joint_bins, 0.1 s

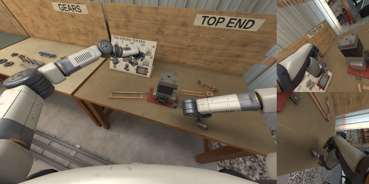R joints 89 53 -132 119 46 -100 109, 382 -390 50, -39 -42 -82, 74 -67 -1, 14, tips 17 27 106, 17 67 107, 7 43 74, -10 40 66, -21 39 60. L joints 79 30 -80 74 122 -35 -48, 671 -10 267, 19 -47 -87, -31 81 -50, 10, tips 18 -29 106, 18 -65 108, 6 -44 74, -10 -40 66, -21 -39 59. Torso joints 768. Base. Head 0 50. Camera 126 0 634, 64 0 -77, 0 -100 0

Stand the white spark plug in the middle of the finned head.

125 128 127 126 125 130 129 36 128 128 128 128 128 128 128 128 128 128 128 128 128 128 128 128 128 128 128 128 128 128 28 128 128 128 128 128 128 128 128 128 128 128 128 128 128 128 128 128 128 128 128 128
